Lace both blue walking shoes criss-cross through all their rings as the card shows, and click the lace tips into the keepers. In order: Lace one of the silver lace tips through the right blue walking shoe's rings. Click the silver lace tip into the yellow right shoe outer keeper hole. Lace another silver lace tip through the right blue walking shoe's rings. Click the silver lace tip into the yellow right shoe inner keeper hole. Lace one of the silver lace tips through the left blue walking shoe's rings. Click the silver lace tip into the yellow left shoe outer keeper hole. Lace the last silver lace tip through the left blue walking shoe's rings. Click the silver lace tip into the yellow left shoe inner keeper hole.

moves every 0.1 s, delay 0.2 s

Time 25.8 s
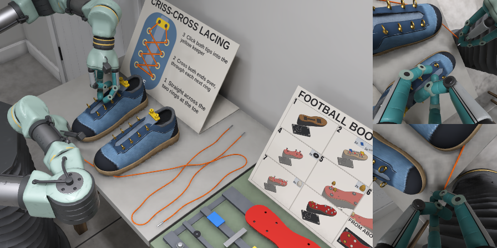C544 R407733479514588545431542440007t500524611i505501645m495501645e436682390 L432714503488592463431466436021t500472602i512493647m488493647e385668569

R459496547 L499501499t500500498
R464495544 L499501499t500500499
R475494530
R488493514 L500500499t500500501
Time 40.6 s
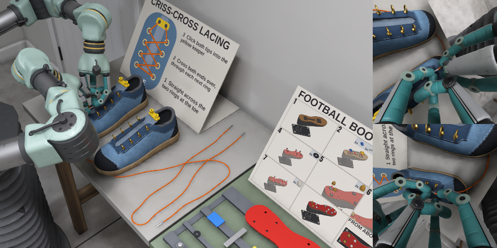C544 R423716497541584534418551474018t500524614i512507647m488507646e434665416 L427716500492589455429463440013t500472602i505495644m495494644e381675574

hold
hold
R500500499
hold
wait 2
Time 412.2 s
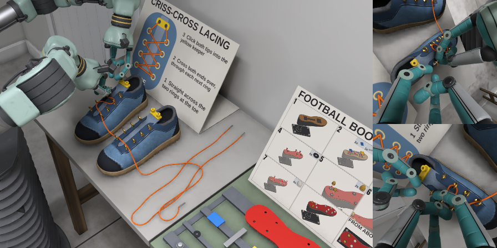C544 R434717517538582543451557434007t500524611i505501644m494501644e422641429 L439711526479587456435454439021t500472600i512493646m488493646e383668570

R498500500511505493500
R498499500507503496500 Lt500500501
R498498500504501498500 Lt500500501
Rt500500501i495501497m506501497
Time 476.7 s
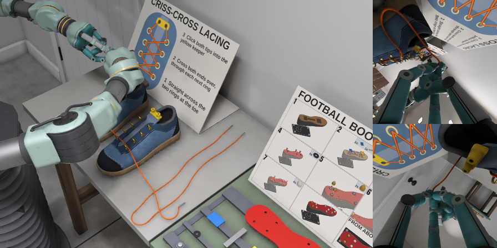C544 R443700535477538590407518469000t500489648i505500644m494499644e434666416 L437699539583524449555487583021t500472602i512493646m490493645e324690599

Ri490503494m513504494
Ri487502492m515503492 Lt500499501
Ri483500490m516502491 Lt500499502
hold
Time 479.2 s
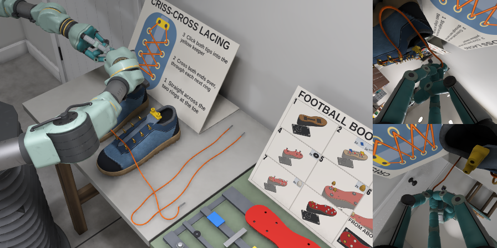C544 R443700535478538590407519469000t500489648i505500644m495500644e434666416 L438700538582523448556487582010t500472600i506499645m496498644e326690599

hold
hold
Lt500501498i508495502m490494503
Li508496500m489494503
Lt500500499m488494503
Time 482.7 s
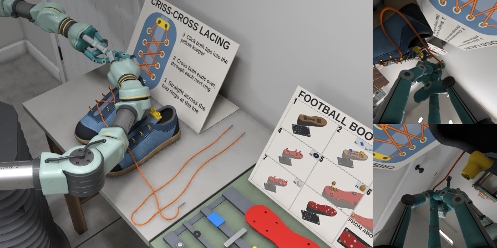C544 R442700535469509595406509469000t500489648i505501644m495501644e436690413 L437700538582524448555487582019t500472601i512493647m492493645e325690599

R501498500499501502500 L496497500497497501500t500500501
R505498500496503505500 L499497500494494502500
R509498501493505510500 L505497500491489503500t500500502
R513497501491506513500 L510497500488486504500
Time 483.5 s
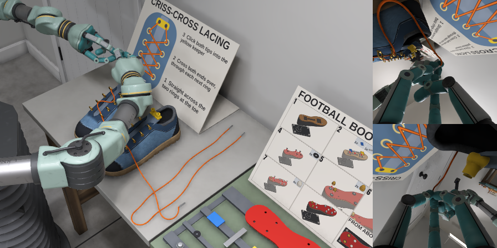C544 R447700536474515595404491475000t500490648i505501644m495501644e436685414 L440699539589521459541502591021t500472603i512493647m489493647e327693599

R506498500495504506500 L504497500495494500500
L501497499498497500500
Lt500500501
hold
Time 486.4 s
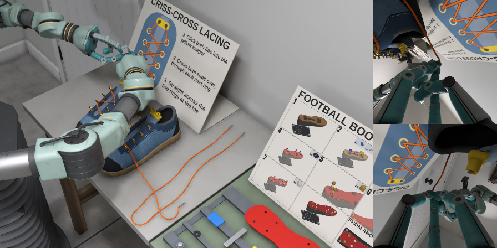C544 R451700537479520596404477483000t500490648i505501644m495501644e436679416 L445699540593519467531512594019t500472603i510494646m490494647e332699597

L501498499500500500500
hold
L500498498
Lt500500501
L500499498
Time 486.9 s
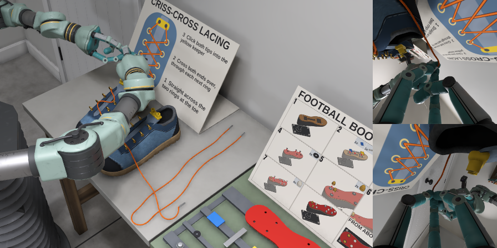C544 R452700537479520596404477484000t500490648i505501644m495501644e436679416 L446699540592519467532512594018t500472601i510494646m491494646e333699597

Lt500500502i492504496m506504497
Lt500500501
Li492505496
Lt500500498i492504496m505502498
Lt500501498i489504494
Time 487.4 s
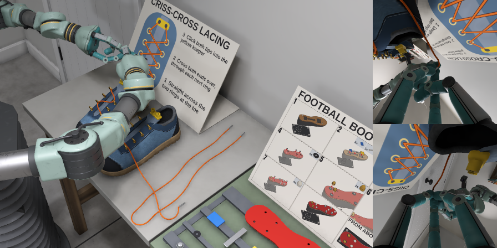C544 R451700537479520596404477483000t500490648i505501644m495501644e436679416 L446699540592519467532512594013t500472602i506497645m493497645e333699597

Li486505492
Li484505490m507503496
Li483505489m511504494
Li483504489m516504492
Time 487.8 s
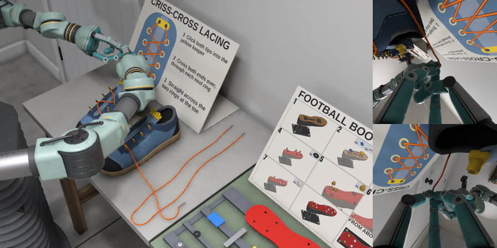C544 R451700537479520596404477484000t500490648i504501644m495501644e436679416 L446699540592519466532512594011t500472600i505498644m493497645e333699597

Lt500499501i483503489m517503490
Lt500499502m519502489
Ri496500497m506501497 Li482502489m519501489
Ri494500496m509501496 Li481501489m519502489
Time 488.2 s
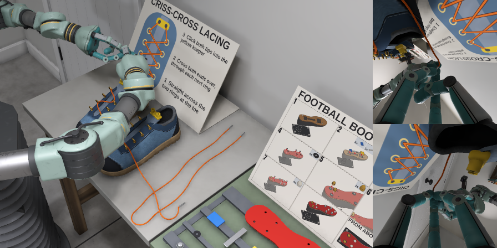C544 R451700537479520596404477484000t500490648i504501644m494501644e436679416 L446699540592519466532512594010t500472601i504499644m493498645e333699597

Ri492500494m512501494 Lt500500498m519501488
Ri490499493m514501492 Li481501488
Ri487498492m516501491 Lt500501498m519501488
Rt500494499i497502496m504504496
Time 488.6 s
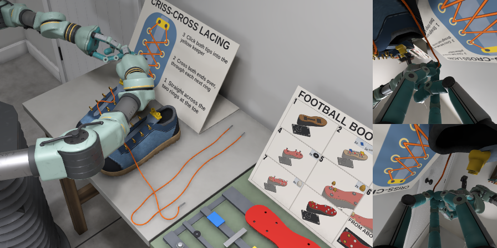C544 R451700537479520596404477484000t500490647i506502644m495502644e436679416 L446699540592519466532512594011t500472601i504497645m495497644e333699597

Rt500492499i504506499m497507499
Ri506507500m495509500
Ri509508502m492509502
Ri507504504m494505504
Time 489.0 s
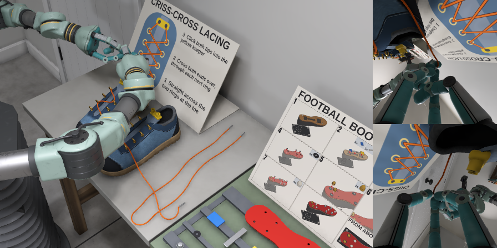C544 R451700537479520596404477484005t500484646i507505642m494504642e436679416 L446699540592519466532512594011t500472600i504496645m495495644e333699597

R498498499500499500500i502499503m496502504 Lt500499503i498504498m504504498
Ri498497502m498500503 Lt500499502i496506496m506507496
Ri497497501m499501503 Lt500500499i495507495m509508495
Li492505495m511506495
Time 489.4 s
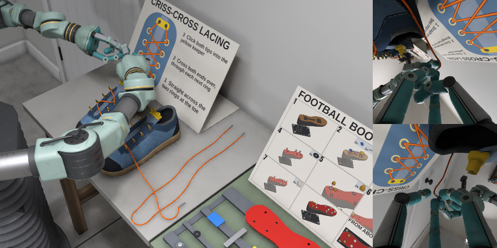C544 R451700537478520596404477483015t500482646i514509646m489505644e436679416 L446699540592519467531512594010t500472602i505498644m495498644e333699597

Li489501495m512502495
Li485496495m512498494
hold
hold
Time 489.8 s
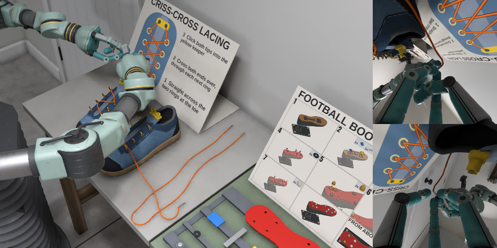C544 R451700537478520595404477483013t500482646i512507647m489504646e436679416 L446699540592519467531512594010t500472600i506503643m497503643e333699597

R498499499
hold
R498499498
R500499497
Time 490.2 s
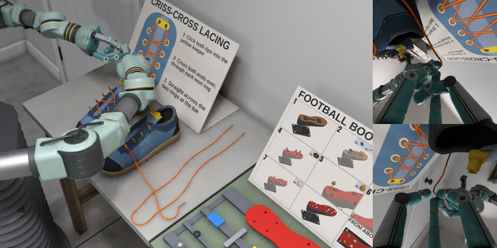C544 R451700537478520595404477483013t500482646i512506647m489504646e436679416 L446699541592519467531512594008t500472600i505500644m496500644e333699597

R502498494
R505497489
R505496486499499499500 L500498498501501500500
R503493486496498496500 L499498499504503500500
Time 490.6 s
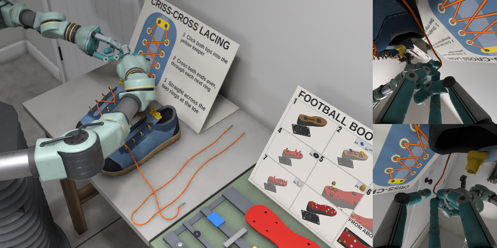C544 R452700536478520595404477483013t500482646i512507647m489505646e436679416 L446699540592519467531512594008t500472600i505499644m496499644e333699597

R498491489493496493500 L498498499507507500500
R492487492490494490500 L496497500511510501500
R487486494487493487500 L496496501514513501500e500471503
R484485495485492486500 L496496501516515501500
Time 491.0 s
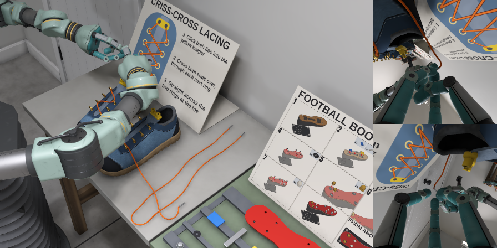C544 R453699532476526594404481481013t500482646i512507647m489506646e436675413 L446699540591521463536507593009t500472600i504499645m496499645e333698597

R484485495485492486500 L496495501516515500500
R486487496487493487500 L496495500516516500500
R489489497490495490500 L496495499516516501500
R493493498493497493500 L496495498517516501500
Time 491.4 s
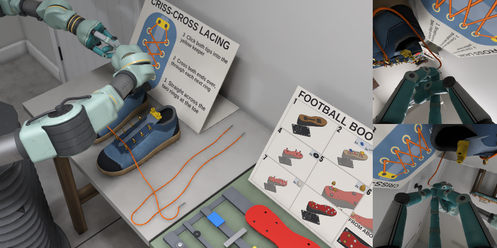C544 R448695531474544586404492475013t500482646i512507647m489506646e433661416 L445699541584529454550492586009t500472600i504499645m496499645e332689598

L496495497517516501500
R498498498 L496495497517516501500
L496495497517517501500
L496495498516517501500
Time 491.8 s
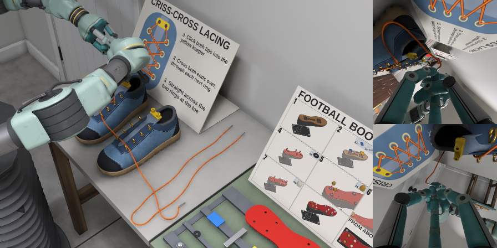C544 R446693530474553581404497472013t500482646i512507647m489506646e430653419 L444698541574539446565477573009t500472600i504499645m496499645e335686598

L496494498516517500500
L496495498516516500500
L496495497517516500500
L496496497517515501500
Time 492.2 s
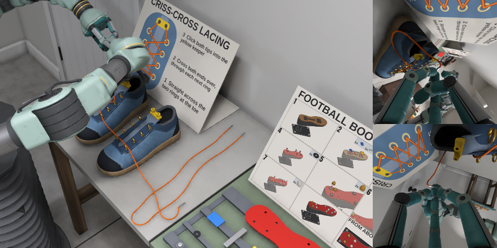C544 R446693530474553581404497472013t500482646i512507647m489506646e430652419 L442697540564549441576468556009t500472600i504499645m496499645e339683597

L496495497517515501500
L496495497517515501500
L496495497516516501500
L496496497516516501500
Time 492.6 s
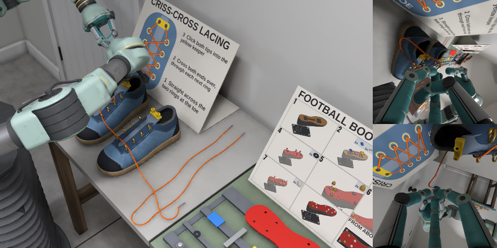C544 R446693530474553581404497472013t500482646i512507647m489506646e430652419 L441697540554560441584459535009t500472600i504499645m496499645e345679596

L497496497514514501500
L497497497512511500500
L498497497508507500500
L498498498
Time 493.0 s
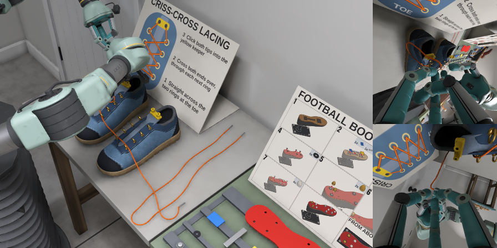C544 R446693530474553581404497472013t500482646i512507647m489506646e430652419 L440696539543571444589455511009t500472600i504499645m496499645e350675593

hold
hold
hold
hold
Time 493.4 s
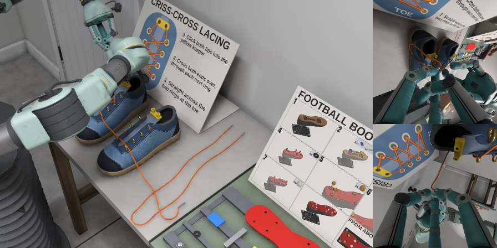C544 R446693530474553581404497472013t500482646i512507647m489506646e430652419 L439696539539575447589455503009t500472600i504499645m496499645e352672592

R499499501500498499500
R498501504499496498500
R498503508498493497500
R498505511497491497500
R498505511498492497500
R498504509
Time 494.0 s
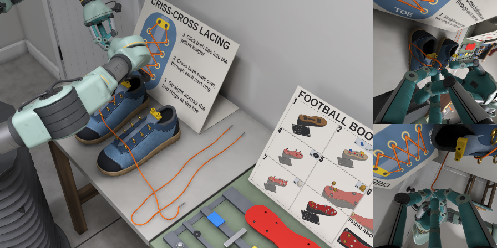C544 R445694532472554579405498468013t500482646i512507647m489506646e429653422 L439696539540575447589455503009t500472600i504499645m496499645e352672592

R498502506
R499501503500499499500
hold
hold
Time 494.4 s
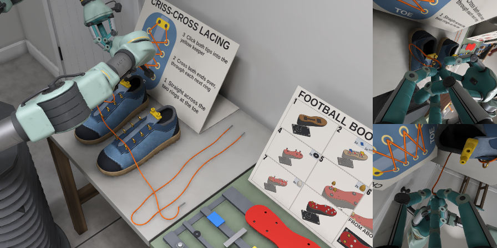C544 R445696535468556576408500461013t500482646i512507647m489506646e429656429 L439696539540575447589455503009t500472600i504499645m496499645e352672592

hold
Ri490495496m509495496
hold
hold
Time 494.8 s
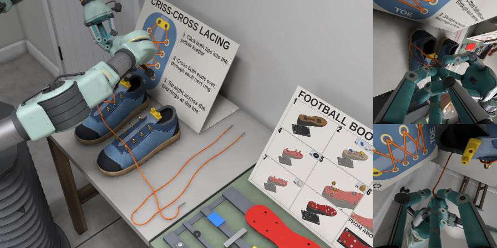C544 R445696536468557576408500461013t500482646i512507646m489506646e428656430 L439696539540575447589455503009t500472600i504499645m496499645e352672592

Ri493496497m505498498
Ri489494494m509497496
Ri487493492m512496494
Ri485493491m515495492
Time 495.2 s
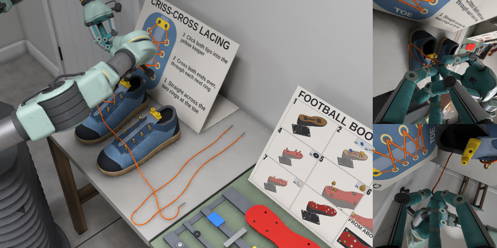C544 R445696536468557576408500461005t500483646i506503645m494502645e428656430 L439696539540575447589455503009t500472600i504499645m496499644e352672592

Ri484494489m517496490
Ri483495489m519498489
Ri482497489m519499489
hold
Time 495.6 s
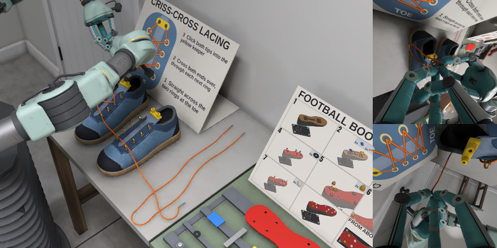C544 R445696536468557576408500461004t500483646i506501645m494501645e428656430 L439696539540575447589455503008t500472600i504499645m496499644e352672592

hold
hold
hold
hold
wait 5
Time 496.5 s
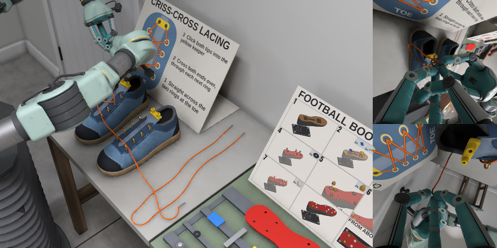C544 R445696536468557576408500461004t500483646i506502645m494502645e428656430 L439696539540575447589455503008t500472600i504499645m496499644e352672592

hold
hold
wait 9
Lt500500501i503498502m495497503
Li509495501m489494503
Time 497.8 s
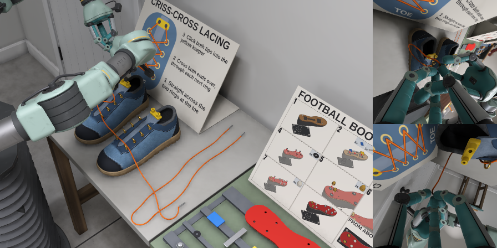C544 R445696536468557576408500461004t500483646i506502645m494502645e428656430 L439696539540575447589455503008t500472600i504499645m496499644e352672592

Lt500500502i508496500
Li508495500m490494502
Li503497501m498498500
Lt500499501i500499502m502500500
